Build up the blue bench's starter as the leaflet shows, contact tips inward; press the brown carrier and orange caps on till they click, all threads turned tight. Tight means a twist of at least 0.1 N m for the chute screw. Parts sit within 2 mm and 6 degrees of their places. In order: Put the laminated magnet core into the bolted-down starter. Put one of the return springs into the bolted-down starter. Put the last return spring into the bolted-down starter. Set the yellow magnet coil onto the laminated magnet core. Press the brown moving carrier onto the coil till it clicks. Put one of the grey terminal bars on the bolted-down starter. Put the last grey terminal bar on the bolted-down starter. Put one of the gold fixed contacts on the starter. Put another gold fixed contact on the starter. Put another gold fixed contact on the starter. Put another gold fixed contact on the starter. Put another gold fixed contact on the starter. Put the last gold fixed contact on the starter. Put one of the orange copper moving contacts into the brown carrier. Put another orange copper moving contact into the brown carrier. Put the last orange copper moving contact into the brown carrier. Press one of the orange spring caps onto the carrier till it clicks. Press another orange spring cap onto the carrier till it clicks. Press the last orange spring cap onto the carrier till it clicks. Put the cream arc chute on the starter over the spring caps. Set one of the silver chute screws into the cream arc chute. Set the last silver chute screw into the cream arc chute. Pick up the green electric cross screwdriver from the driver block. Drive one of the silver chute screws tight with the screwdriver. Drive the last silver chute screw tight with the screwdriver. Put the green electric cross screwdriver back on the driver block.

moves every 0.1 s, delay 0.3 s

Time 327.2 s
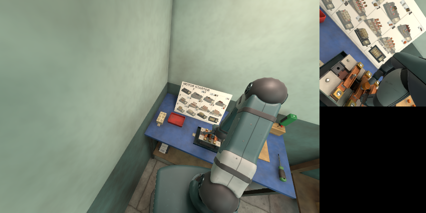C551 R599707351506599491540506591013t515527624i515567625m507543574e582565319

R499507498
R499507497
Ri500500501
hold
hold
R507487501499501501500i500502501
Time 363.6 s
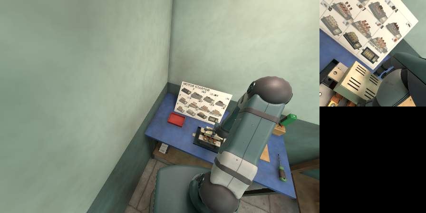C551 R600704354498600494551506586035t515514624i515582625m506545563e581563317

R500506499
R500504499
R499502498
R499500497
R499500497
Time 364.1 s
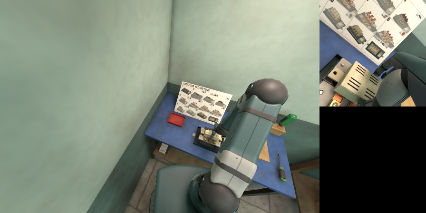C551 R601709354495599489551512585035t515514624i515582625m506545563e583566319

Rt500520497
R499502499
hold
R500502500
R500502499503500498500
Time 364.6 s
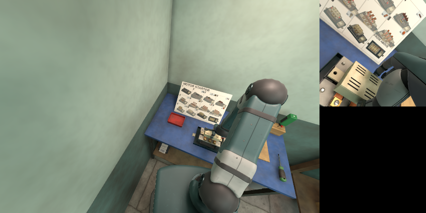C551 R600709353495599489551512585035t515514624i515582625m506545563e583567319

R499501498506500496500
R499501498507500496500
R499501499506500496500
R499502499504500498500
R499503500
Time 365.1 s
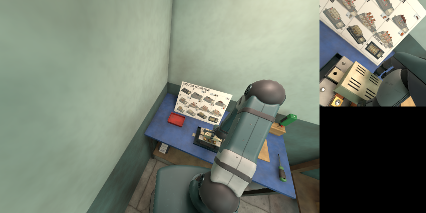C551 R600710353499600495551505586035t514514624i515582625m506545563e583568320

R500503500
R500503500
hold
hold
R500501500
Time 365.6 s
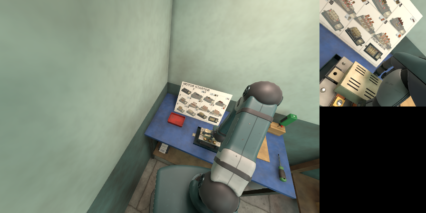C551 R600711353502600500552499586035t515514624i515582625m506545563e584571321

R499500500
R499500500500499500500
R499500501
R500500500
R501500499500500500500
R502500499
R502500499500501500500
hold
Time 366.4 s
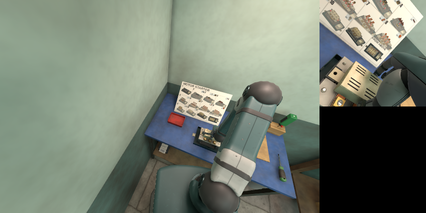C551 R600712353502600500551499586035t514514624i515582625m506545563e584571321

R500501500500500500500
hold
hold
hold
Rt500510499i501490500
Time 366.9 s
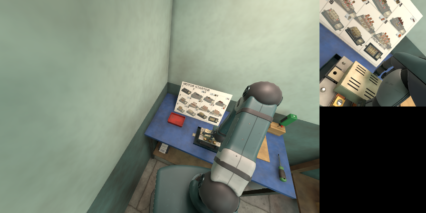C551 R600712353502600500552499586035t515514624i515582625m506545563e585571321

R500501500t500499500i500499500
Rt500498500i500502500
Rt500496500i500504500
Rt500494500i500505500m500499503
Ri500505500m500499507
Ri500501500m500498507
Rt500499500m500500506
Rm500500505
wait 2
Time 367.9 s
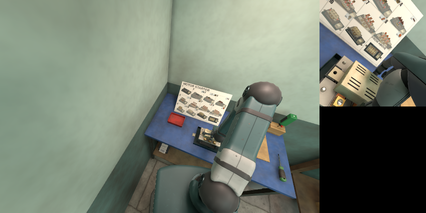C551 R600712353502600500552499586045t515506625i515589625m506543569e585572322

R500490500m500500501
R500482500
R500486500
hold
R500500500
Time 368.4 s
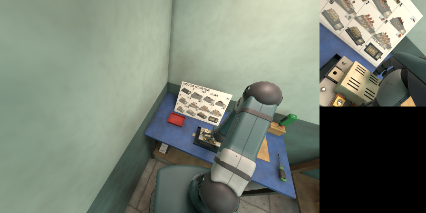C551 R600711353502600500552499586045t515506625i515588625m506543574e584570321

hold
hold
R500499500
Re497499496
Re495500492
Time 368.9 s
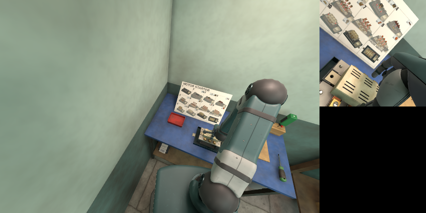C551 R600707353502600500552499586045t515506625i515588625m506543574e583567319

Re494501490
Re493501490
Re493501489
Re493502489
R500500500e494502491
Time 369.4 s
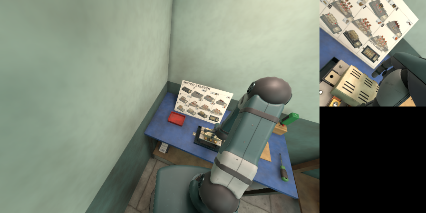C551 R600702353502600500552499586045t515506625i515588625m506543574e581563316

Re496502494
hold
hold
hold
hold
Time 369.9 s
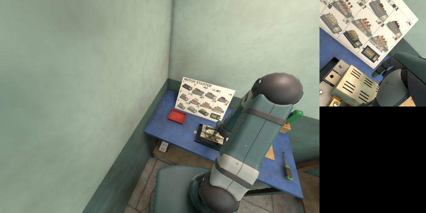C551 R600694353502600500552499586045t515506625i515588625m506543574e578556311

R513488507500501500500t500505500i499494500
R528478514500503499500t500511500i499488500
R539484518500505499500t500511500i500489500
R547495520500506500500t500510500i500488500
R551500519499506499500t500509500i500487500
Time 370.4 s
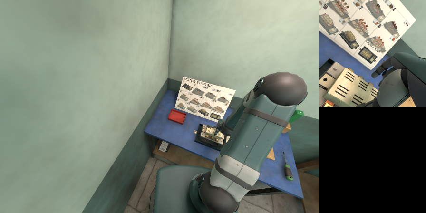C551 R604691355502600500553499585040t515508625i515584626m506543574e578554310

R553500516500505499500t500509500i500487500
R553499513500506499500t500510500i500493500
R553500511500506499500t500502499
R554500509500506498500t501509498i502488497m500500499
R555500506500505498500t500504500i500498500m500500501
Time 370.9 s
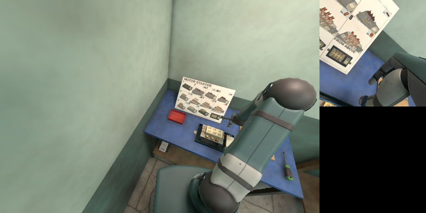C551 R630688365503600499561499579015t515524625i515565626m506543574e586558308

R555500504500505498500t500503500m500500501
R555500502500506499500t500499500i500502500
R555500500500506499500t500501500i500502500
R555500498501505498500
R554500496501505498500
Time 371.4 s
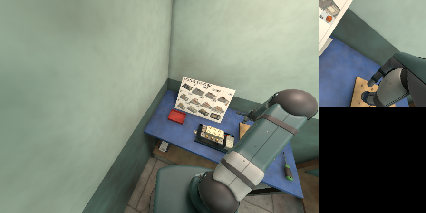C551 R660688370504600498569499572006t515531624i515560625m507543575e597568308

R554501494500505499500
R554505493500505499500
R552511492500505499500
R545523491500504498500
R537535491501503498500
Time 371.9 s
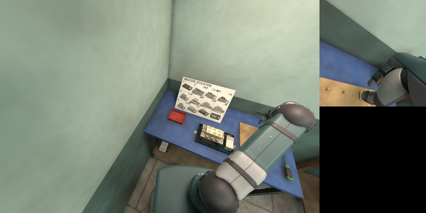C551 R686688369505600497576498565006t515532624i516561625m507543575e609582306

R525545494501503499500
R513547496
R504532498
hold
R500501500
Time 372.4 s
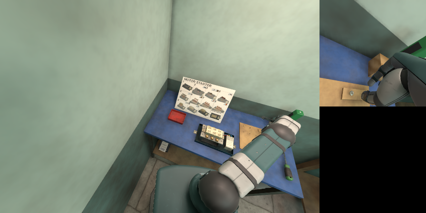C551 R709706364505600497581498559006t515532624i516561625m507543575e618611304

hold
hold
hold
hold
R497508504500499500500
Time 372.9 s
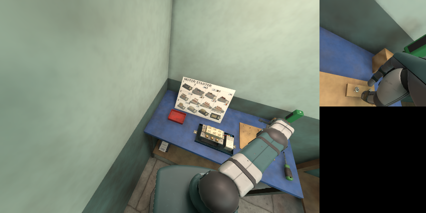C551 R710711364506600497581497559006t515532624i516561625m507543575e618620304

R494517508500498500500
R495517506
R498512502
R500506500
hold
hold
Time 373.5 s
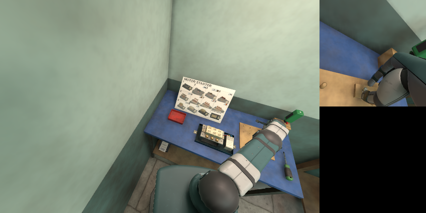C551 R708716366506600497580497560006t515532624i516561625m507543575e617626304

Rt500499500i500496500
hold
Ri500495500
Ri501495500
Ri501495500
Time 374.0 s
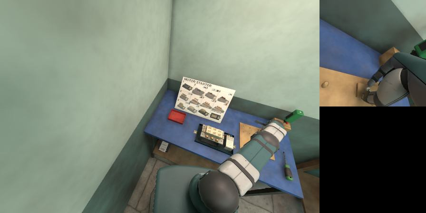C551 R708718366506600497580497560005t515532624i516560625m507543575e617628305

Ri501494500
Rt500501500i500498499
Rt500505499i500496498m500500497
hold
Rt501506499i501496499m500500497
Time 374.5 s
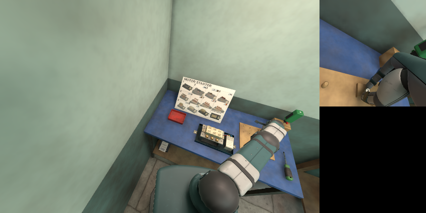C551 R708718366506600497580497560003t515531624i516554626m507543575e617628305

Rm500500497
Rm500500497
Rt500504499m500500497
Ri500495498
hold
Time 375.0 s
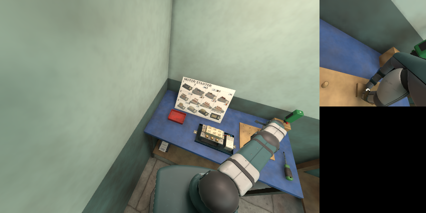C551 R708717366506600497580497560002t515532624i517554626m507543570e617628305

R500501500
hold
R500501500
hold
hold
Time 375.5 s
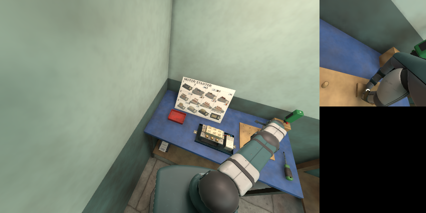C551 R708718366506600497580497560002t515532624i516553625m507543568e617628305

R500500500
R500497500
R500488500
R497480500
R481479501500498500500m500501499
R463484501500497500500
R452488499500496500500t500502501i500501501m500500506
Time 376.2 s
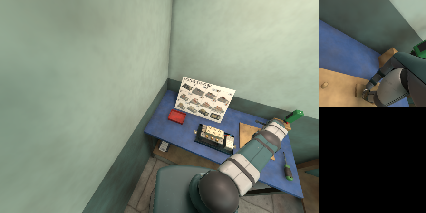C551 R708716366506600497580497560000t515535624i517550624m507543568e617625305

R447492498500495500500
R445494497499495501500t500503501i500501501
R445495496499495501500t500505500
R445495494500495501500t500505500
R462496495t500502500
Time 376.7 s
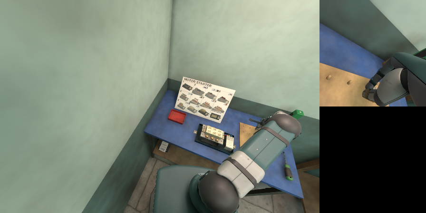C551 R692708366508600498577496564000t515536624i517550625m507544571e613596308

R485498499t501505498i501494498m500500499
Rt500505498m500500497
R500501501
Ri500496499m500500497
Rm500500497
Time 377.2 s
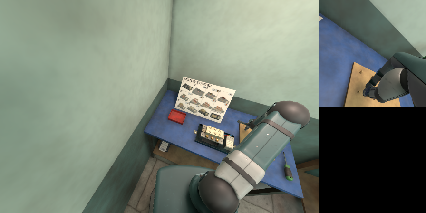C551 R667705363507600498572496570000t515540625i517552625m507544574e606582309

R511501502500501500500t500503499i500497499m500500498
R530502505500503500500t501499500i500502500m500500502
R543503506500504500500t500494500i498512502m500500505
R547504505500504500500t500493500i498515502
R547504503500504499500i498513501
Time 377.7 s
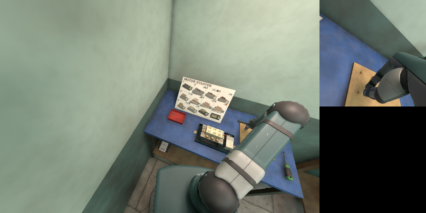C551 R667705364507600498572496569000t515540624i517551625m507544569e607583309

R547504502500504499500t500497500
R548504500500504500500i500502498
R548504500500504499500i500500499
R537502499501503499500i500499499
R517501499
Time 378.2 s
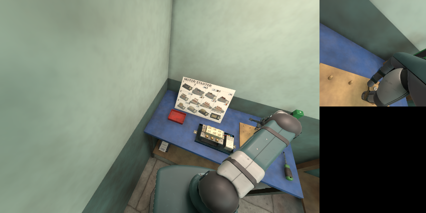C551 R693708366506600497577497564006t515532625i515562627m507544574e614600307

hold
hold
hold
R499509497502504501500t500497500i500503500
R498517496504506503500
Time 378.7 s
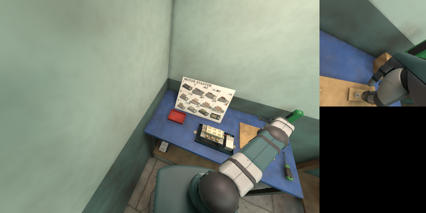C551 R708709366506600497580497560006t515532624i515561625m507544574e617617305

R498517498503505502500
R500512500
R500509500
R500508500
R500505500
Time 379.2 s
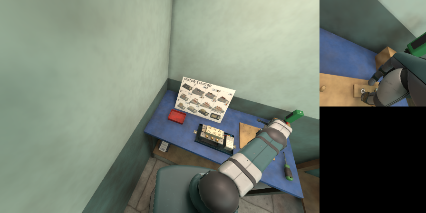C551 R707713365504600500583497555009t515530624i515564625m507544574e618621305

hold
hold
hold
hold
hold
R500499500
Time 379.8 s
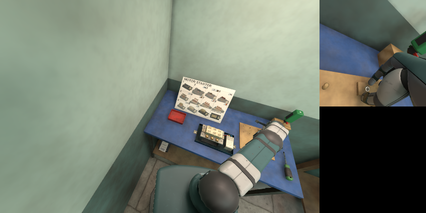C551 R707717365504600501584496555010t515529624i515564625m507544574e617625304

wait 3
Rt500506500i500496500
hold
Rt500506500i500495500
Rt500505500i500495500
Rt500505500i500495500
Rt500501500i500495500
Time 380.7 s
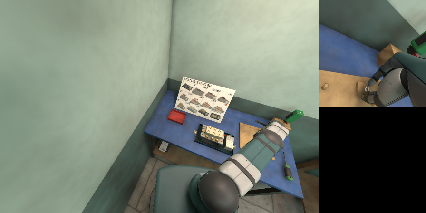C551 R707717365504600501584496555005t515533624i515561625m507544574e617624304

Rt501503499i501497499
Rm500500498
Ri500499499
Rm500500497
hold
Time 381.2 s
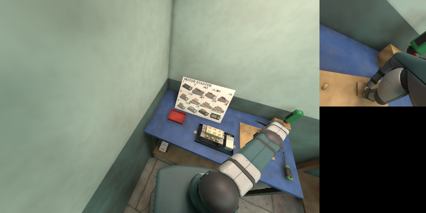C551 R707717365504600501584496555000t515536625i516557626m507544574e617624304

hold
hold
R501500501
R502500502
hold
R501502501t500502499
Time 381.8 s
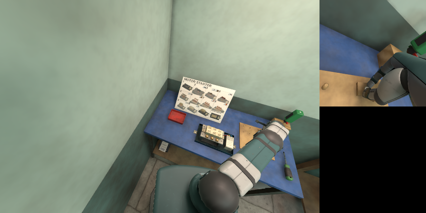C551 R707717365504600501584496555000t515537624i516557625m507544571e617624304

R502501501
hold
hold
hold
Rt500501500i500499500
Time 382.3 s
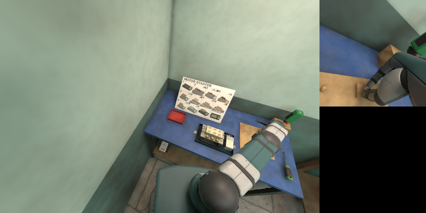C551 R708717366504600501584497555000t515536624i516557625m507544571e617627304

Rt500499500i500499500
Rt500498500i500502500
Rt500497500i499504500
hold
hold
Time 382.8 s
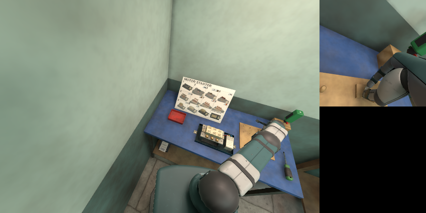C551 R708717366504600501584496555000t515536624i516558626m507544571e617627304

Ri500501500m500500502
hold
Rm500500502
Rm500500502
Rt500499500
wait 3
R500501500
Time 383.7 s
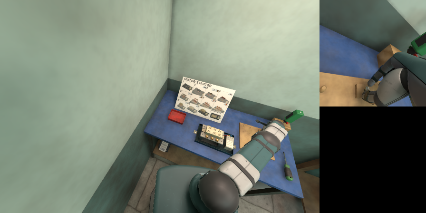C551 R708717366504600501584496555006t515532624i515561626m507544574e617628304

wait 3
Rt501505500i501494500
hold
Ri501493500
Rt500501500i500497499
Rt501504499i501494498m500500499
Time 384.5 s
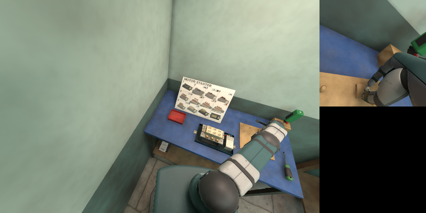C551 R708717366504600501584496555005t515533624i516561626m507544574e617628304

Rm500500497
Rt501507498i501494498
Rt500506498m500500497
Rm500500497
hold
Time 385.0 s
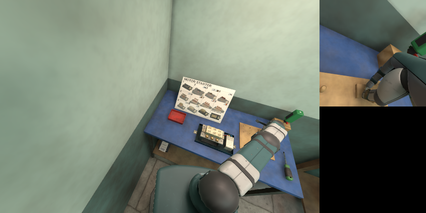C551 R708717366504600501584496555000t515535625i516556626m507544573e617628304

hold
R500499500
R500496500m500500498
R499487500
R497478500
